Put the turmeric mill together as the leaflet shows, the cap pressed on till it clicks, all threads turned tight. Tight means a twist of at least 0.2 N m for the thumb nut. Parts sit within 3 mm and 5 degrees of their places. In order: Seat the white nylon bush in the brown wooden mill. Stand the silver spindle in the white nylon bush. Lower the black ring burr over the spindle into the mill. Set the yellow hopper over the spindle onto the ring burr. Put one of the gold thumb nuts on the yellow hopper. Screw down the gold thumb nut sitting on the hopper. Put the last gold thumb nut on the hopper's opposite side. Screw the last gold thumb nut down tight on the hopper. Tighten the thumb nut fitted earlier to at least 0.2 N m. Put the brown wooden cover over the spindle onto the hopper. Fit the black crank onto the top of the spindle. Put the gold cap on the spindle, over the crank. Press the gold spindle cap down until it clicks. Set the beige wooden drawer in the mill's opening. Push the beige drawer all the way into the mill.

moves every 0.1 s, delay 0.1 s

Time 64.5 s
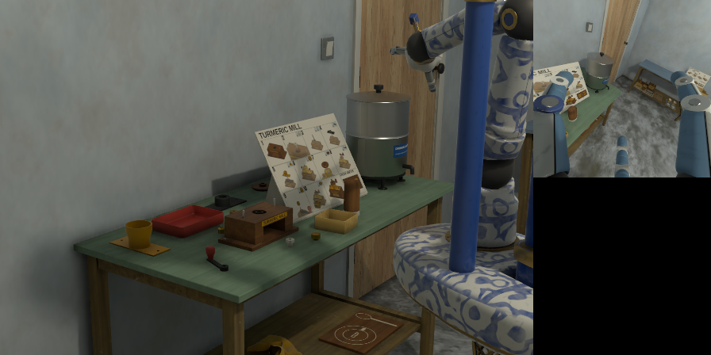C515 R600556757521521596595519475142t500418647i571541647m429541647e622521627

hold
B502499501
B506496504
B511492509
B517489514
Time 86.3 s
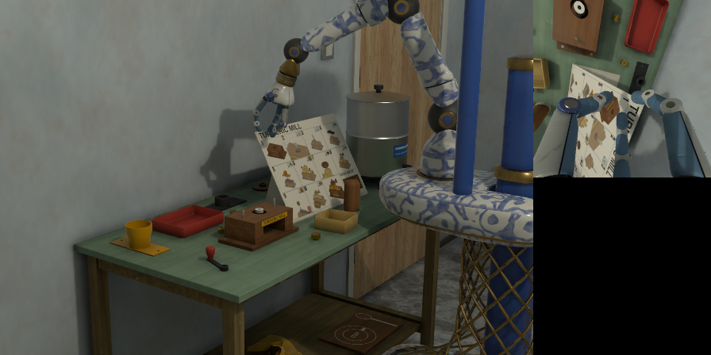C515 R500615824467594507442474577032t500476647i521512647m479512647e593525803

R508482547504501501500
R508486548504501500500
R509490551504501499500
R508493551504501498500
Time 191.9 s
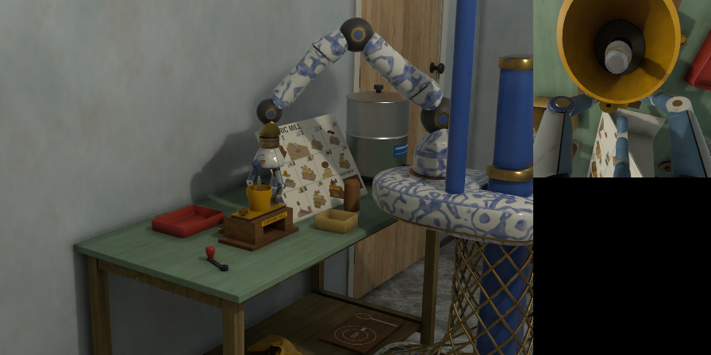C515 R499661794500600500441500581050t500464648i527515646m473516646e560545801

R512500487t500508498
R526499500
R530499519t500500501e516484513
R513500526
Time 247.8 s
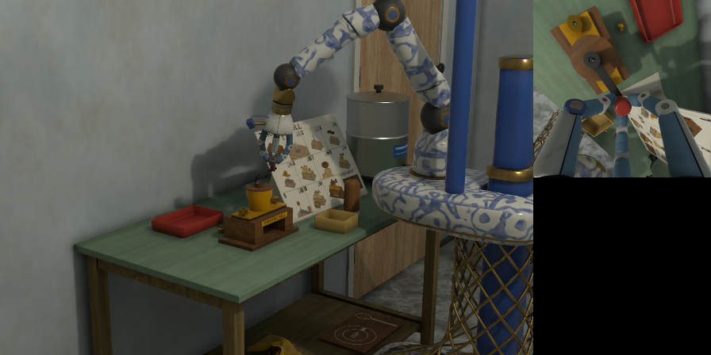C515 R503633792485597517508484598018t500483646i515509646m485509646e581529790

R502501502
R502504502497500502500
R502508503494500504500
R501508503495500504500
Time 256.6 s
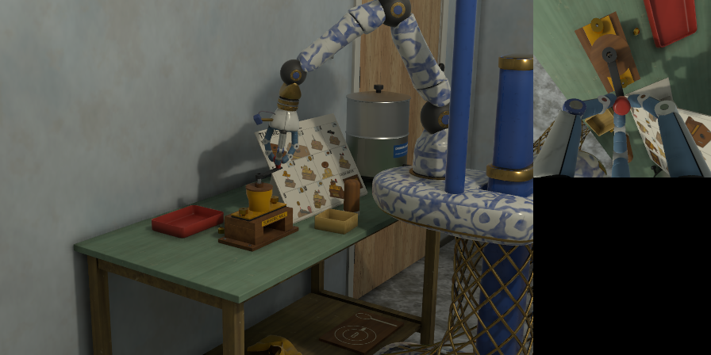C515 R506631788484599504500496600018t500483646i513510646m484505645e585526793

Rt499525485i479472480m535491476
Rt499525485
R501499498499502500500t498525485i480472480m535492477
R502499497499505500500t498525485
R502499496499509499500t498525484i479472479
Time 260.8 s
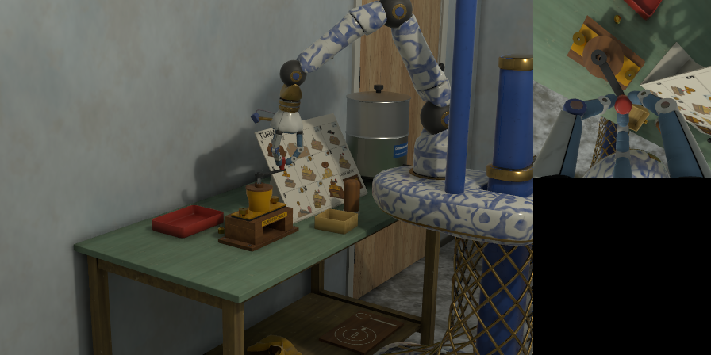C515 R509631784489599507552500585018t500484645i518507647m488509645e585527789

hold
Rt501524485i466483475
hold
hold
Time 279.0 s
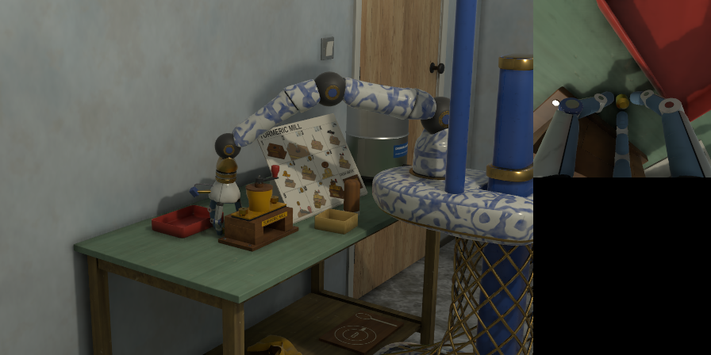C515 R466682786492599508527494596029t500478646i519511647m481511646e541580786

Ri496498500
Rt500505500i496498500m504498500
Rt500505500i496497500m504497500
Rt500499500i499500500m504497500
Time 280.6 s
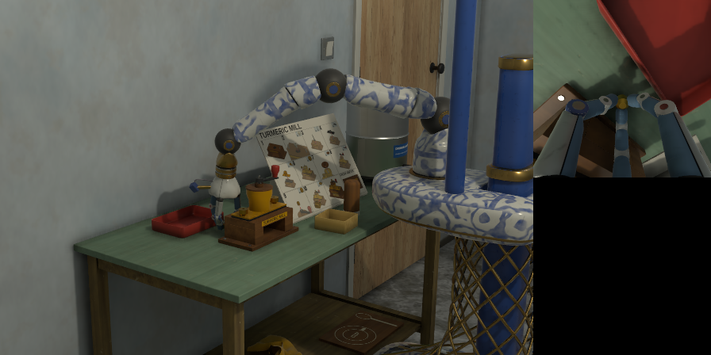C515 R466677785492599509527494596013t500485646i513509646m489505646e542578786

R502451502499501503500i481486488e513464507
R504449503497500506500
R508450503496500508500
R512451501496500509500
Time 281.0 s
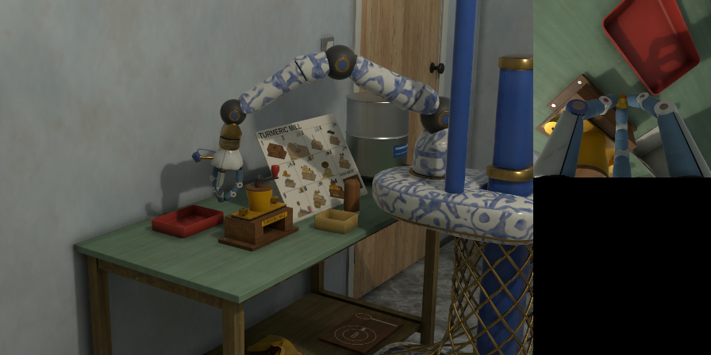C515 R467656786485599506528499596013t500485646i513509646m489505646e548562788

R517453499497500506500
R522455496498501502500
R527461492500501498500
R533466489501501495500
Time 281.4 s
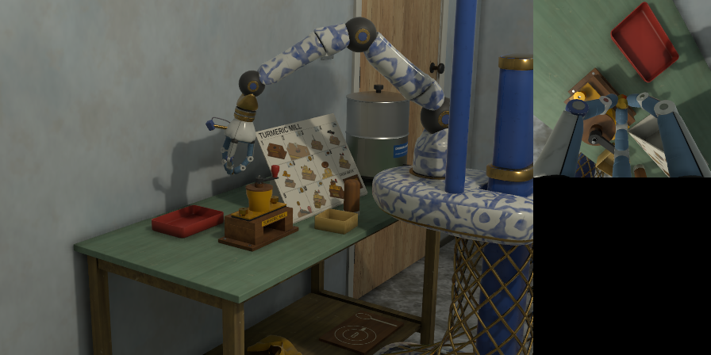C515 R475635785477597502528504596013t500485646i513509646m489505646e562543790

R537477486503501492500i482485488m518492489
R539489485504502489500
R533503488504502490500
R524514492503501493500
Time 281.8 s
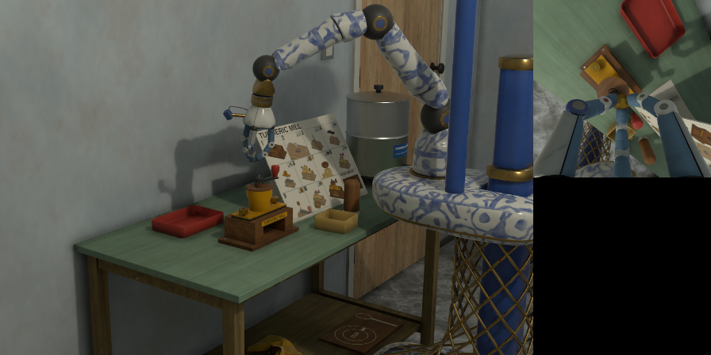C515 R491627779489599507530497595013t500485646i514508646m490506646e572535787

R513516496
R505512498
R501506500
R500502500
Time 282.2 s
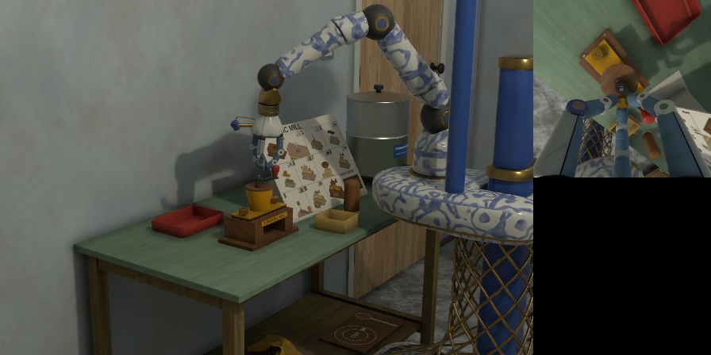C515 R496633778493599509530494595013t500485646i514508646m490506646e573534785

R500501500
hold
hold
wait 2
R496503500498500501500
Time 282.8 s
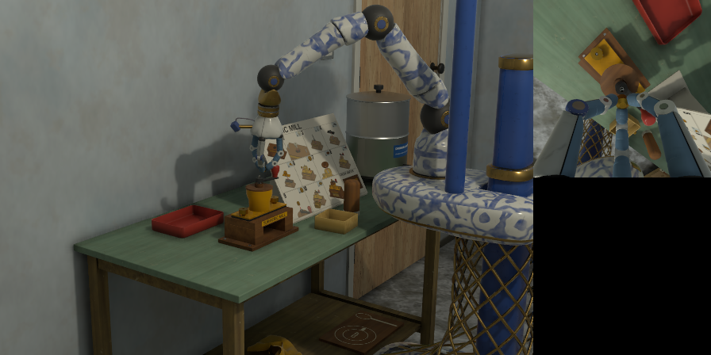C515 R496634778493599509530494595013t500485646i514508646m490506646e572535785

R492506501496499502500
R494505501497499502500
R498503500
R500502500
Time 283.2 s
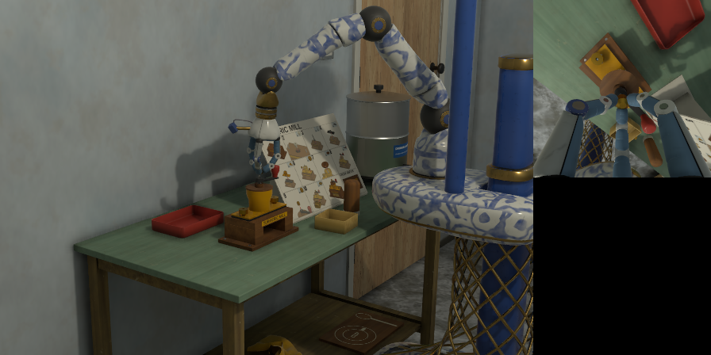C515 R494636778491599505529498596013t500485646i514508646m490506646e571536786

R500503500
R500503500
R500503500
R501504500
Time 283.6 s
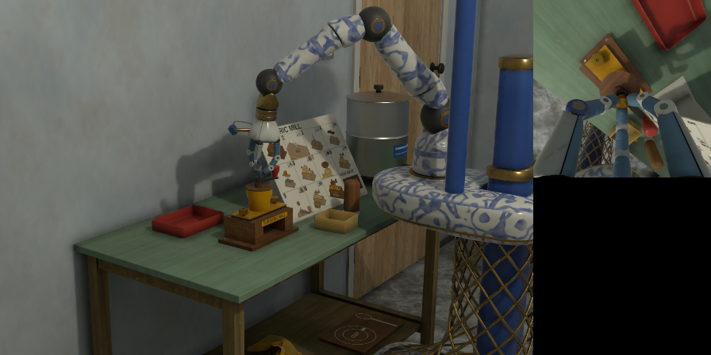C515 R494637778491599505529498596013t500485646i514508646m490506646e570536786

R501505500
hold
hold
hold
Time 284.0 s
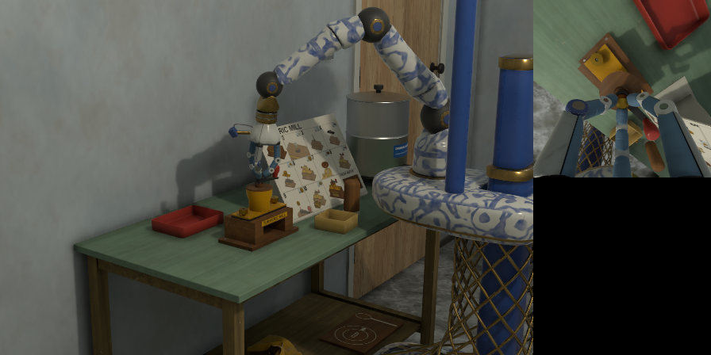C515 R494639777491599505529498596013t500485646i514508646m490506646e570536786

Rt500508496i490492494m509495495
Rt500500499i499500500m501500500
Rt500499500i501500500m499501500
Rt500499500i501501500m499501500
Rt500499500i501501500m499501500
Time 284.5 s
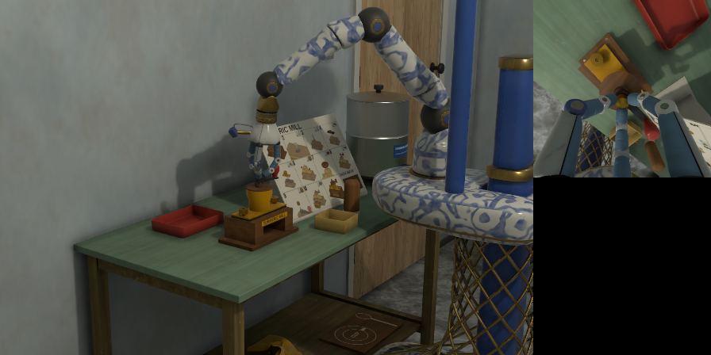C515 R494639777491599505529498596016t500483646i515509647m489506646e570536786

Rt500498500i502501500m498501500
Rt500496500i503501500m497502500
Rt500498500
Rt500499500m496503500
Rm496502500
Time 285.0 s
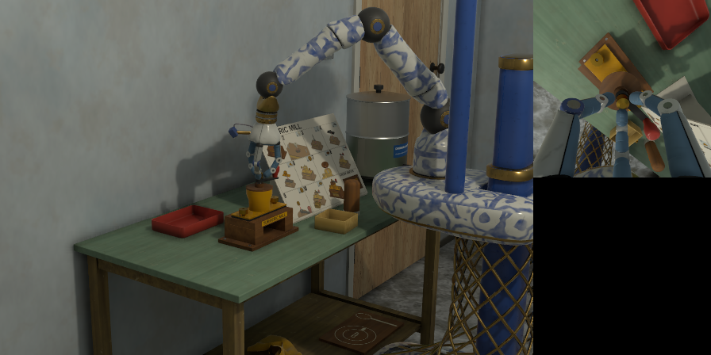C515 R494639777491599505529498596024t500479646i518511647m485508646e570536786

R499497501498498497500t500499500
R498491501496495492500
R498489501496493491500t500505500i495497499m503498500
R499492500498491495500t500505500
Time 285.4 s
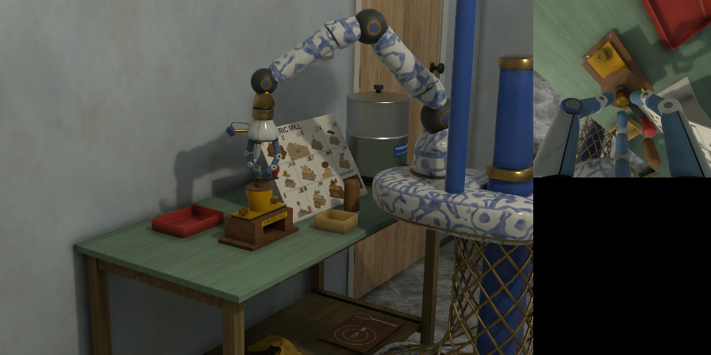C515 R494636778498600501525499597027t500479646i519511647m482510646e568538788

R500495499499490499500m504498500
R500496500500490500500t500508496i489494495m510495495
R500497500500492500500t500501500i499500500m501500500
Rt500506497i492496496m508496496
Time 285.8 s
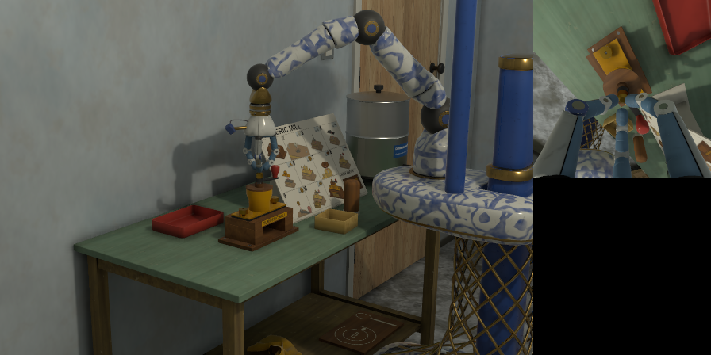C515 R494634777500600500510500599009t500487645i510506644m489506644e567538790

Rt500497502i504502503m496502503
Ri504502502
Rt500501502i500500503m499500503
Rm503498501
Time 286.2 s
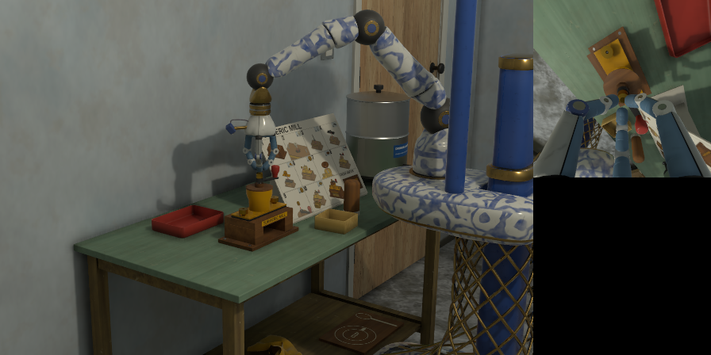C515 R494634777500600500508500600013t500485646i512507646m487507646e567538790

Rt500505500i496498500m505497500
Rt500505500i495497499m505497499
Rt500505500i495497500m505497500
Rt500505500m505497500
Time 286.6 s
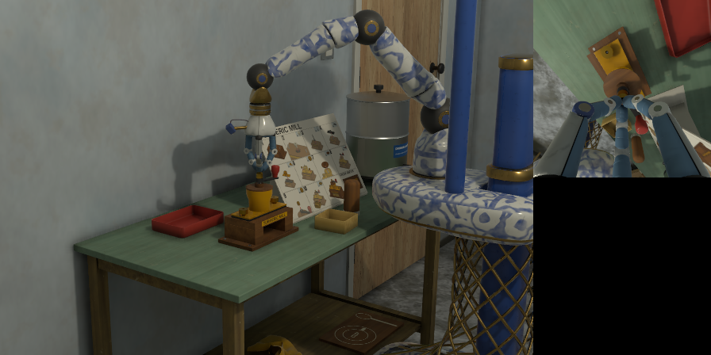C515 R494634777500600500509500600002t500491647i507504647m492504647e567538790

R501502500t500504498i495497497m506497497
R501506500t500505497i494496496m506496496
R500509500t500505497i494496496m506496496
R500511500m506497497
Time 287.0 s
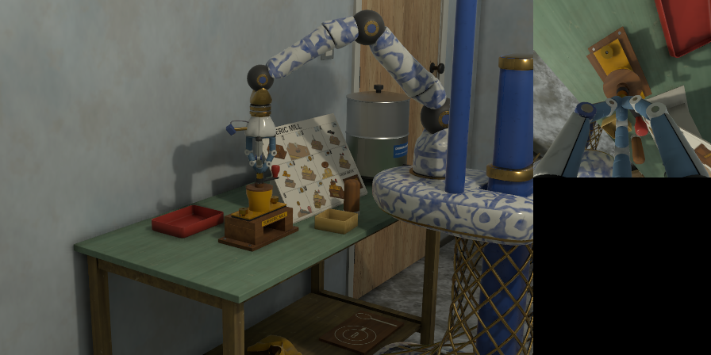C515 R494635777500600500509500600000t500492647i506503646m493503647e567538790

R501514500t500506498
R501516500t500508497i492496497m509496495
R501518500
hold
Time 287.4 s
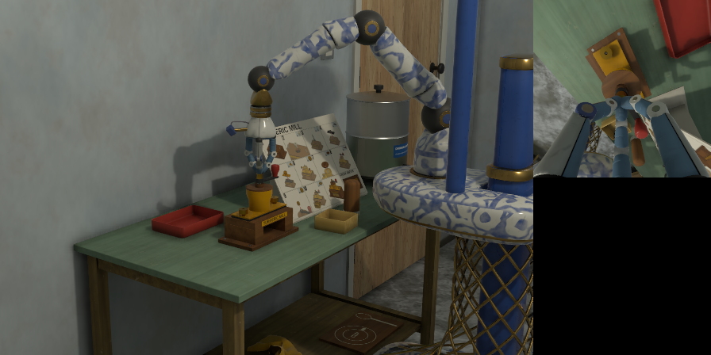C515 R493635778499600500509500600000t500492647i506502645m493503647e566539790

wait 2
R501511499
R501505499
R501499500
R501496500
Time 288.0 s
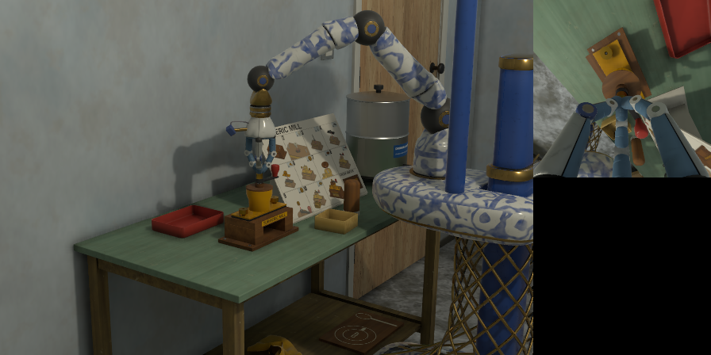C515 R493635777499600500509500600000t500493647i505503646m493503647e567539790

R501496500t500502498i497498498m504498497
Rt500492499i506503499m494503499
R500499500t500485500i513507500m488507500
Ri513507500m488507500
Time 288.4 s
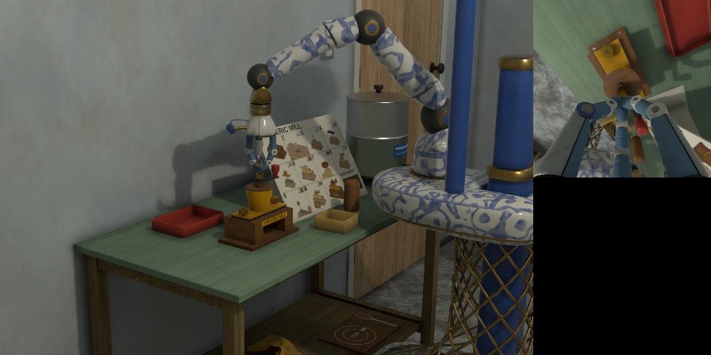C515 R494634777500600500509500600001t500491647i507504646m492504646e567538790

Rt500492500
hold
hold
hold
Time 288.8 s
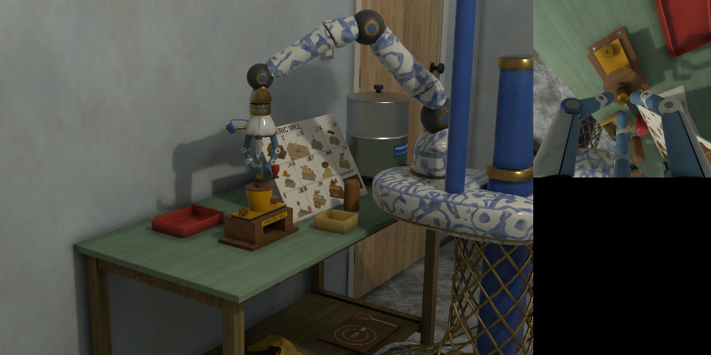C515 R494634777500600500509500600028t500478647i519511646m481511646e567538790

hold
R500504501
R501509501
R501511501
R500509501
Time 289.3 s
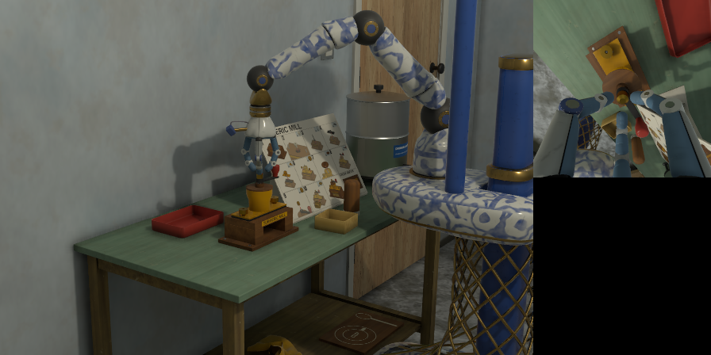C515 R494636778500600500509500600029t500478647i520511646m480511646e566539790

R500505501
hold
hold
Rt500503500i498499500m502499500
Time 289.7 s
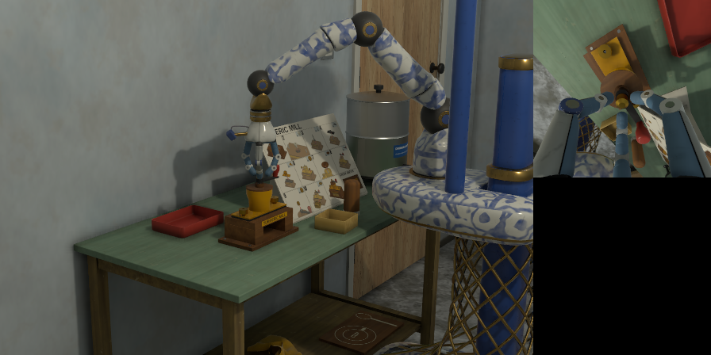C515 R494638778500600500509500600029t500478647i520511646m480511646e566539790

Rt500505500i496498500m504498500
Rt500505500
Rt500505500i496498500m504498500
Rt500505500i496498500m504498500
Rt500503500i496498500m504498500
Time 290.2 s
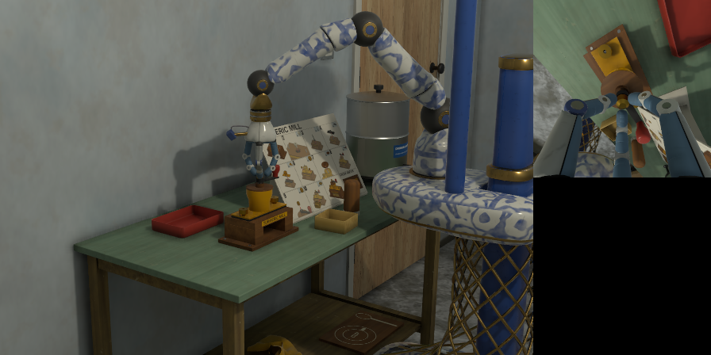C515 R494638778500600500509500600020t500483647i516509646m484509646e566539790

Rt500499500i501500500m504498500
Ri501500499m504497500
Rt500505498i494497497m504498498
Rt500510496i489494495m506496496
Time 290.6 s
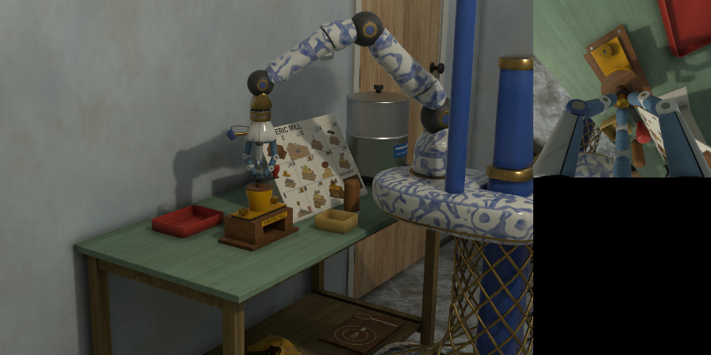C515 R494638778500600500509500600017t500483647i516509647m488507647e566539790

Rm507496495
R500498500
R500496500
R500496500i491494496
hold
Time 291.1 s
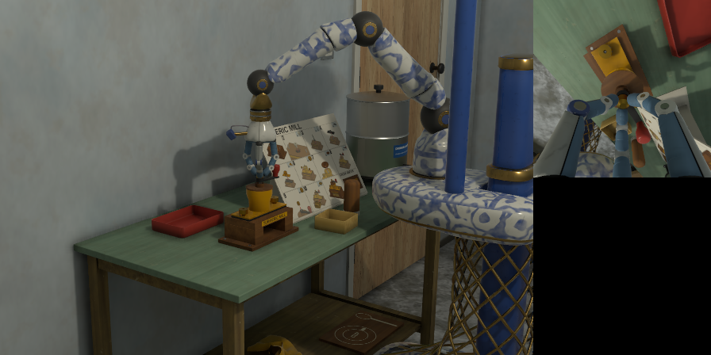C515 R494638778500600500509500600014t500486647i514509646m488507646e566539790

Ri490493495m508496495
Rt500509496i489492494m509495495
Rt500510495i488492493m511494494
Ri487491493
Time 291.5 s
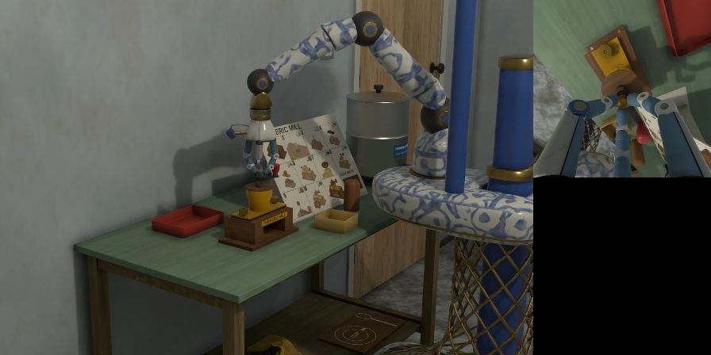C515 R494637778500600500509500600014t500486646i514508646m488507646e566539790

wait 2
R498500497i488491493
R496502494500501500500
R497502495t500509496i490492494m509495495
Rt500507497i491493496m507496496
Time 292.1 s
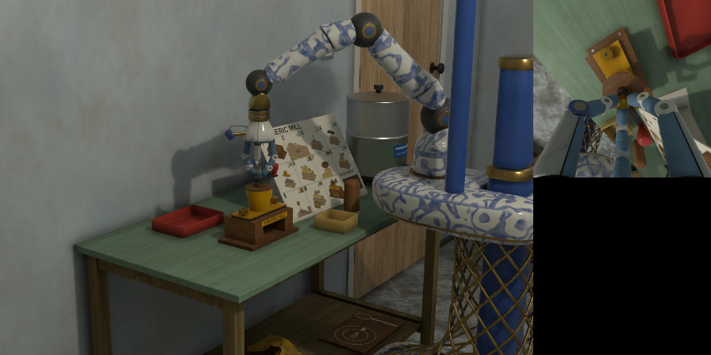C515 R493638777500600500509500600014t500486646i514508646m488507646e565540789

Rt500508497i490492495m509495496
Rt500509496i489492494m510494495
Rt500510495i488491493m512494494
hold
Ri488490493
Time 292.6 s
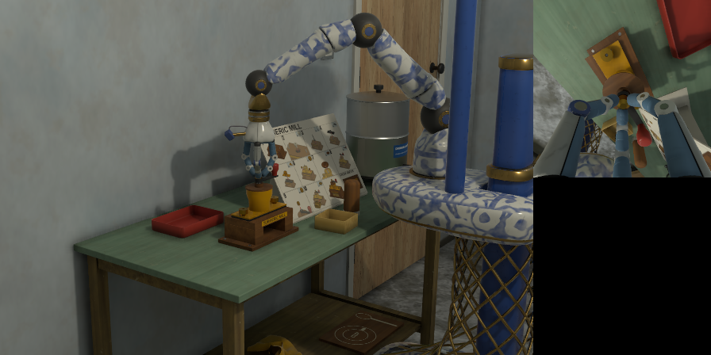C515 R493638776500600500510500600014t500486647i514509647m488507646e565540789

R500499500
R501499500
R501499501
R501499501t500507497i491493495m508495495
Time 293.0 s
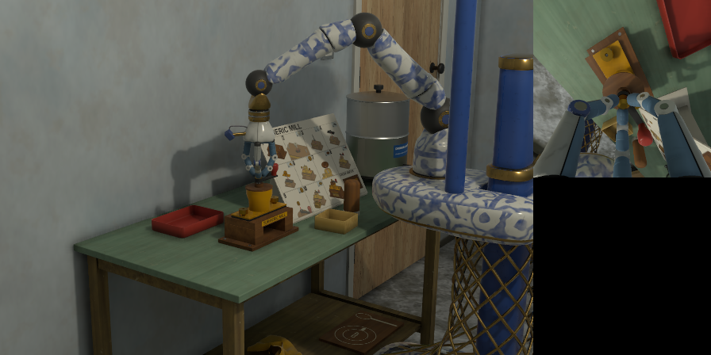C515 R493638777500600500510500600014t500486646i514508647m488508646e565540789

Rt500503499i497498499m503498499
Rt500499500i500501500m499500500
Ri501501500m499501500
Rt500499499i501501499m498501499
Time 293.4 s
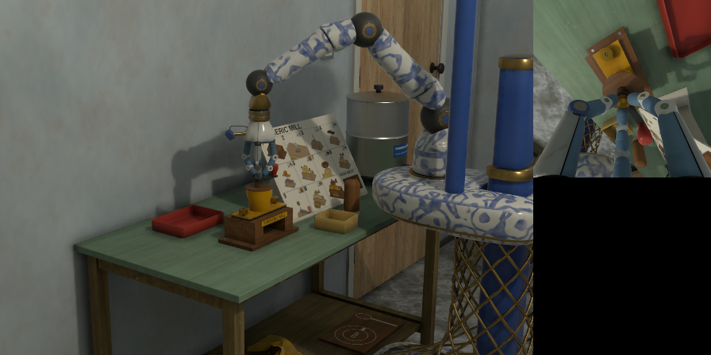C515 R493638777500600500509500600016t500485647i515509647m487508647e565540789

Rt500498499i502501499m498501499
Rt500494500i504502500m495503500
Rt500494500m495503500
Ri502501500
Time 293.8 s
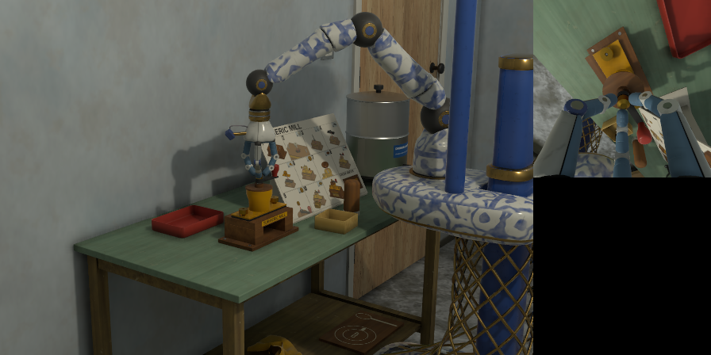C515 R493638777500600500509500600022t500482646i517511646m484509646e565540789

Rt500498500m498501501
hold
hold
R501491501
R501481501500498500500
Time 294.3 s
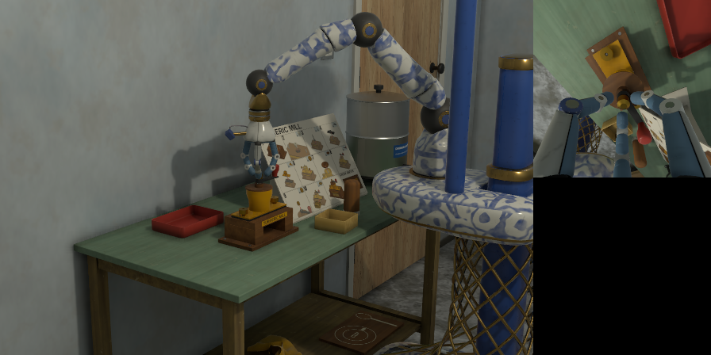C515 R493638777500600500509500600029t500478646i519512647m480512647e565540789

R505471505500488502500
R510466510500478504500
R517470516500472506500
R520478519501470507500
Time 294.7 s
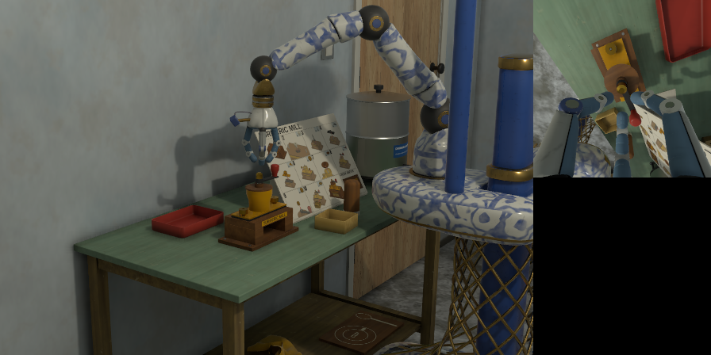C515 R495626779497600500492500600029t500478646i519512647m480512647e572534792

R521485520503469508500
R521491520504469509500
R521496519505470508500
R520500519506470508500
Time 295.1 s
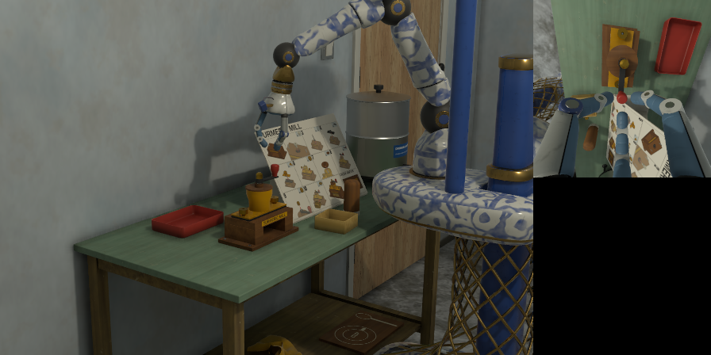C515 R504619787484599499448493585029t500478646i519512647m480512647e588525798

R520503518507470507500
R520505516509469506500
R519507514510470504500
R519509513510470502500
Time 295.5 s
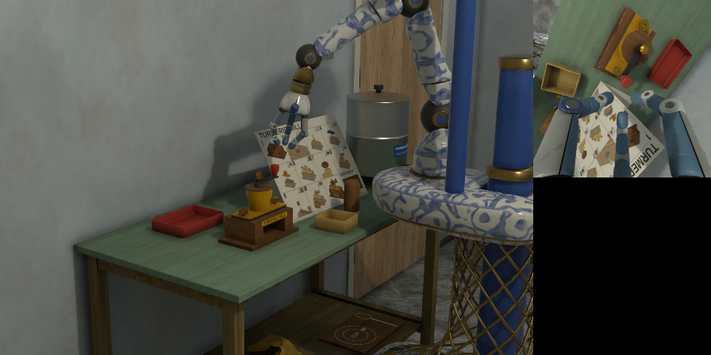C515 R513621795473596499417477551029t500478646i519512647m480512647e600520800

R519510513510470501500
R518511511510469500500
R517512509510469499500
R517513509510470499500
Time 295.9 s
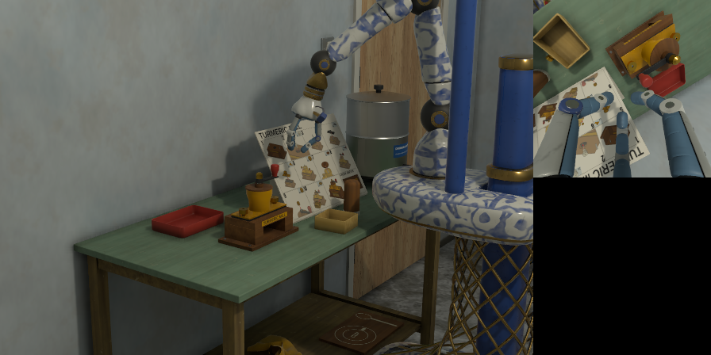C515 R521625801471596501404471505029t500478646i519512647m480512647e606519800

R518513509510470499500
R518514507510469499500
R518515506510469498500
R518515506510470497500
